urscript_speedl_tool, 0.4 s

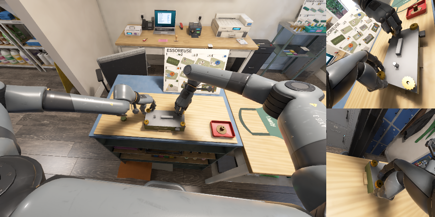R 115 559 399, 0 100 0, -66 0 -75, 33, tips 17 22 124, 26 71 125, 6 71 125, -13 41 66. L -87 561 408, -1 100 -1, -77 -2 -64, 34, tips 17 -22 124, 26 -72 125, 6 -72 125, -13 -40 67. Base. Head 6 53. Camera 642, 0 80 60, 100 0 0

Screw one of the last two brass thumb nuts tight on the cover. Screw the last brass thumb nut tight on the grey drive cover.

speedl(in_tool([-0.006, -0.002, 0.000, 0.01, -0.02, -1.81]), a=5) # right
rq_move(168) # right
set_thumb([0.000, 0.000, 0.000]) # right
set_index([0.000, 0.000, 0.000]) # right
set_middle([0.000, 0.000, 0.000]) # right
set_ring([0.000, 0.000, 0.000]) # right
speedl(in_tool([0.001, -0.001, -0.002, 0.00, 0.02, -1.84]), a=5) # left
rq_move(165) # left
set_thumb([0.000, 0.000, 0.000]) # left
set_index([0.000, 0.000, 0.000]) # left
set_middle([0.000, 0.000, 0.000]) # left
set_ring([0.000, 0.000, 0.000]) # left
set_base([0.000, 0.000, 0.000])
set_head([0.00, 0.00])
